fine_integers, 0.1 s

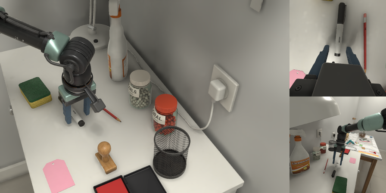R 448 -163 30, 16 23 -96, 82 -57 0, 44. Camera -54 -517 643, 70 23 -68, 32 -95 1
44799,-16318,3013,-26484,-13868,-3719,4400

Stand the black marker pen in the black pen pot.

44872,-16386,1976,-26497,-13863,-3711,4400
